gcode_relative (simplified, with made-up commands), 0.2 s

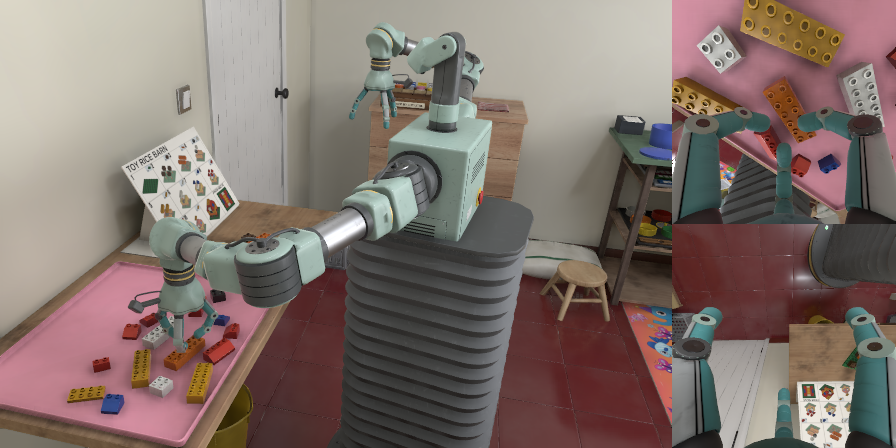R 327 -427 332, 0 0 -100, 35 94 0, 142, tips 0 -82 147, 71 41 147, -71 41 147. L 404 473 51, 0 0 -100, 100 -4 0, 35, tips 0 25 133, 22 -12 133, -22 -13 133. Base. Camera -251 1230 777, 36 -83 -42, -91 -41 3

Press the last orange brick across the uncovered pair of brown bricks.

T2 G91 G1 X1.8 Y-4.0 Z-10.3 A0.0 B0.0 C0.0 S34.1
